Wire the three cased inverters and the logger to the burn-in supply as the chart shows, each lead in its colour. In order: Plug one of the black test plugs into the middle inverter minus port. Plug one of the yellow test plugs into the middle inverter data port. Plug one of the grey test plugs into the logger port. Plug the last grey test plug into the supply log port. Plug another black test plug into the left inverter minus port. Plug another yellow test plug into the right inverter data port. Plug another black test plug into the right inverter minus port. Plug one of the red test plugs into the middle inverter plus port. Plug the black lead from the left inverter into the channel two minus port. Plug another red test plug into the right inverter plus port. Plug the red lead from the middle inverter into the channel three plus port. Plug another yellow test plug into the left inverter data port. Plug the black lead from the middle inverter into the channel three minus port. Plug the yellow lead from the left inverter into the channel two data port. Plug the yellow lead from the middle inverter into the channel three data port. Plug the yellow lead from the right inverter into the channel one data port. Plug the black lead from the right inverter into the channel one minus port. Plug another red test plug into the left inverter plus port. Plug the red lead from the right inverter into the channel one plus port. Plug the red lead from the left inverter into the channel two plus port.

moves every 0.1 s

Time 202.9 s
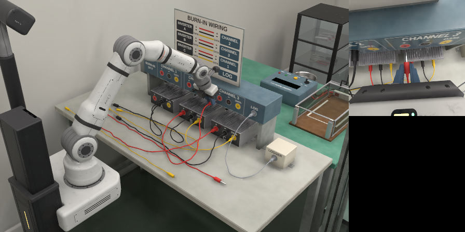C532 R543746672530590531571500430014e457651607

R506499505
R506500506
R505499505
R505499505
R506500506
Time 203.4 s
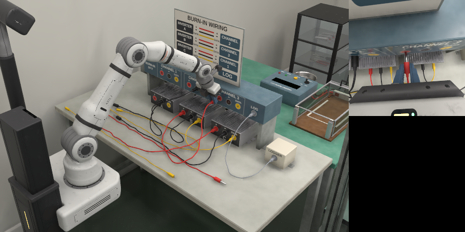C532 R546746675530590531571500430014e460653608

R507500507
R508499507
R507499507
R509499508501500499500
R508499508
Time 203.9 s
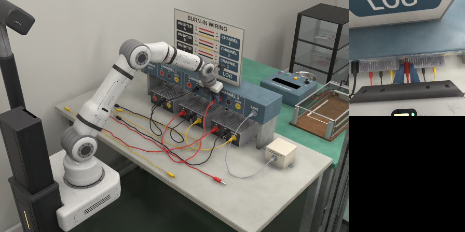C532 R549746678529591530572500430014e462657611

R509500509
R510500509
R507500506
hold
R504500504
hold
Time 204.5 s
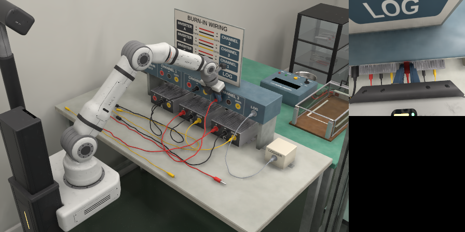C532 R551746680529591530572500430014e464659612

hold
R502500501
R499500499
hold
R499499498
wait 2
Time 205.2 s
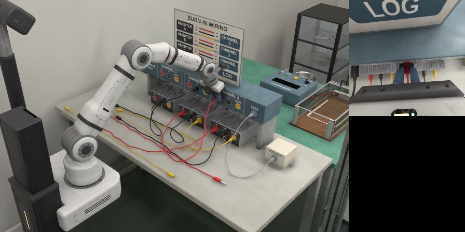C532 R551746680530590531571500430014e463658612

R499499498500500500511
hold
R499499499
hold
R498496498
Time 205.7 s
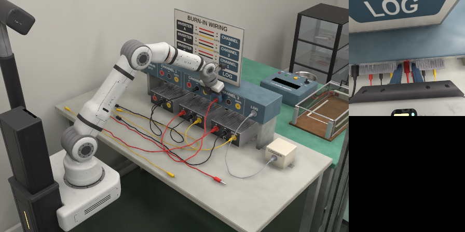C532 R551746680530590531571500430025e463657611

R495488494
R489482486500502500500
R482481476500506500500
R478488469500511500500
R478499467499516500500
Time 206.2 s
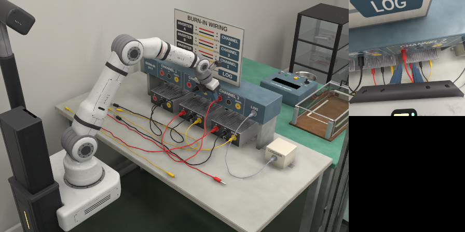C532 R543739670533590529565500424025e454649604

R480509468499518501500
R481514469500519501500
R481515468500519500500
R481514469499519500500
R481515470499519501500
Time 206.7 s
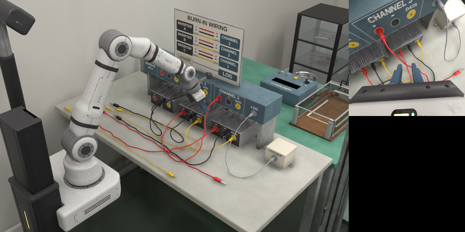C532 R534745654540590517538500407025e445642599

R481515469500519501500
R481515468500519500500
R480515468499519500500
R480515469499519501500
R480515469500519501500
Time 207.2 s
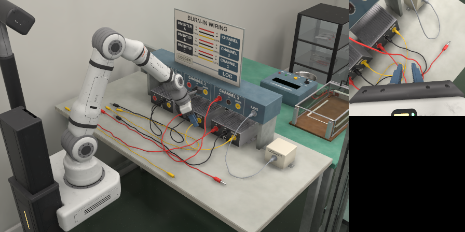C532 R522754636543590500500500400025e441639595

R480515469500519500500
R480515469500519500500
R480515469500519501500
R480516469500519501500
R480516469499519500500
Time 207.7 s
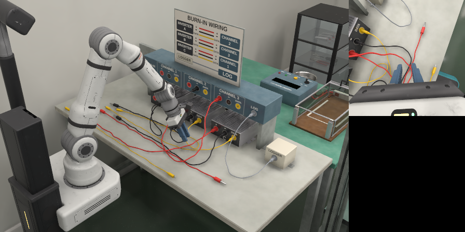C532 R512761620540591487468500405025e439638593

R480516469499519500500
R480517469500519501500
R479518470500519501500
R479520471500517500500
R480522471500513500500
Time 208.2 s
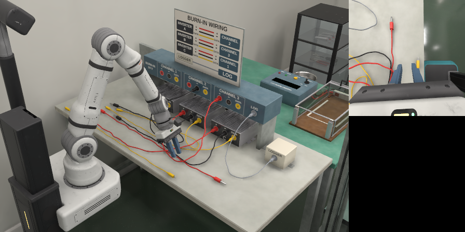C532 R500772602532591473435500424025e441639593

R484522475500508500500
R489519485
R494512493
R498505498
hold
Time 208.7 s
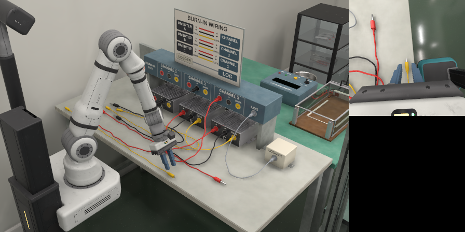C532 R495780595530591471430500429025e447641594

hold
hold
R500506500
R501512501
R501517501
R500518500
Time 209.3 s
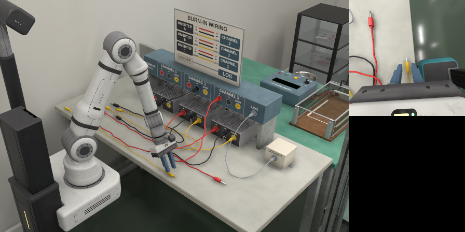C532 R495785595530591471430500428025e451644597

R500515500
R500512500
R500508500
R500505500
R500504500
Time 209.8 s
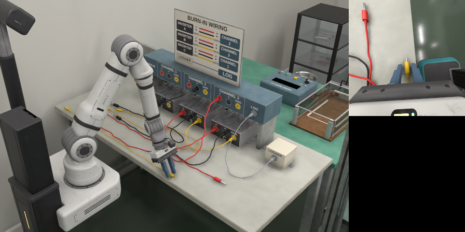C532 R495791595530591471430500428025e457648600

R500503500
hold
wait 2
R500501500500500500475
hold
hold
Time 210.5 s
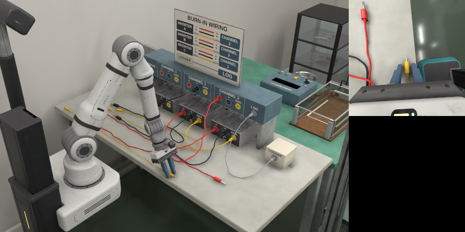C532 R495792595530591471430500428025e457649601

hold
R502501501500500500500
hold
hold
hold
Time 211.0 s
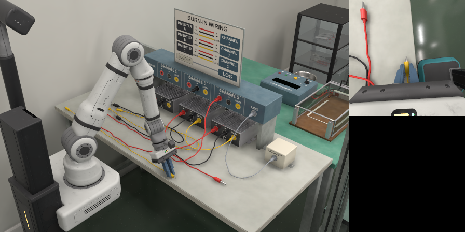C532 R495792595530591470430500429011e457649601

R500492505
R499482511500499500500
R496471518500496500500
R494465524500492500500
R493466529500487500500
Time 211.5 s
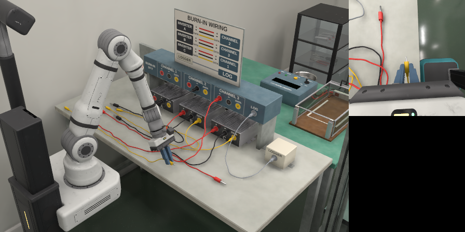C532 R494780602532591472435500424011e445642598

R492469532500483500500
R492472534500481500500
R491476536500481500500
R489480539500481500500
R489483541500481500500
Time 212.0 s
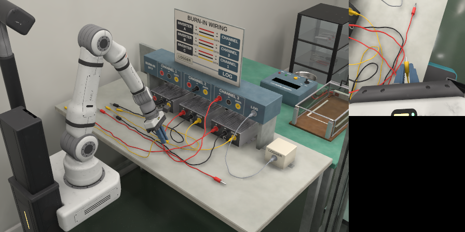C532 R489766622540590484464500407011e429636594

R488486542501481500500
R487490542501481501500
R486493543500481501500
R486496544500481500500
R486497544501481500500
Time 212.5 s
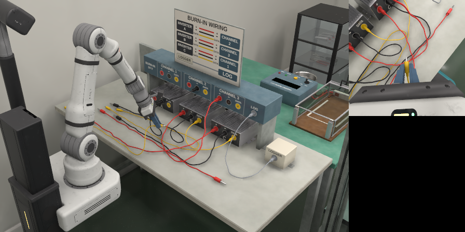C532 R481761648543590501503499400011e424635597

R486498544501481500500
R487498544501481500500
R489499545500481500500
R490500545500481500500
R491500545501481500500
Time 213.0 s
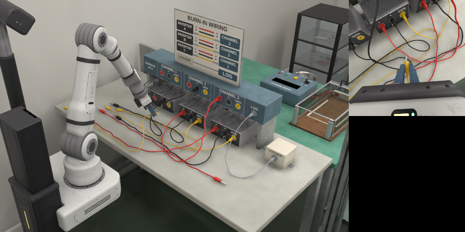C532 R474760672540590516538499408011e424638605

R493500545501481500500
R495501545501481500500
R499503546501481500500
R503504547501483500500
R507507549500487500500
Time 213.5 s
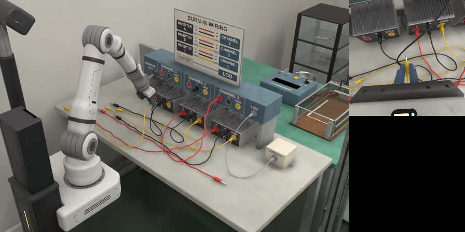C532 R473761695533590528565500424011e427644617

R510512550500491500500
R511523545501495500500
R510532536
R513534528
R516531522
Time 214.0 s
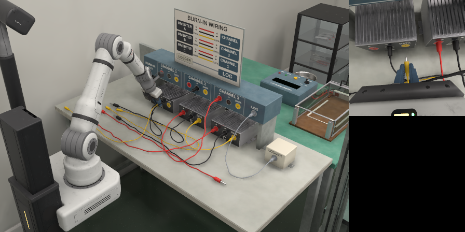C532 R480776718530590531571500430011e435659636

R513525514
R508518507
R503509502
R501503500
hold
hold
